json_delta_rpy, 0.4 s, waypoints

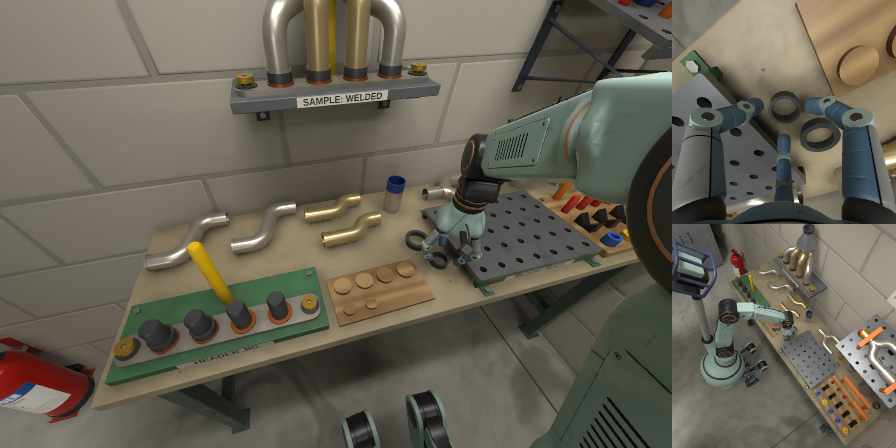R 396 -150 801, 1 0 -100, 87 50 1, 53, tips 0 -35 146, 30 18 147, -29 17 147. Base. Head -14 45. Camera 103 190 1259, 69 -18 -70, -25 -97 0

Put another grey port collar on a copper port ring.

{"arm": {"position": {"x": 1.3, "y": 0.7, "z": -25.8}, "grip": 0.38, "thumb": {"thumb_x": 0.0, "thumb_y": -0.4, "thumb_z": 0.0}, "index": {"index_x": 0.0, "index_y": 0.1, "index_z": -0.1}, "middle": {"middle_x": 0.7, "middle_y": 0.0, "middle_z": -0.1}}}
